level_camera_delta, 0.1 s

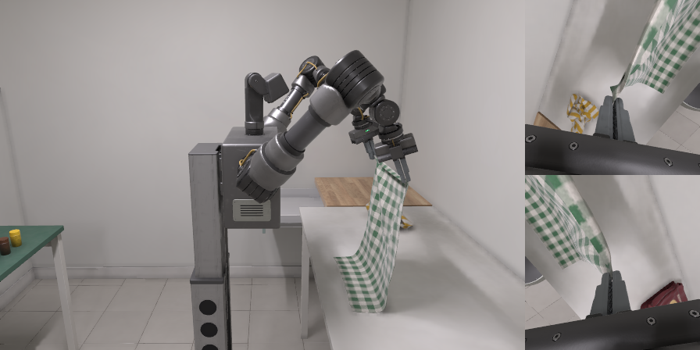R 419 321 1133, 37 93 0, 89 -36 -28, 3. L 422 336 1501, 37 93 0, -90 35 -25, 2. Base. Camera 1609, 0 26 96, 100 1 0

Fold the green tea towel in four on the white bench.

R528523500500500499503 L528523500500500500501
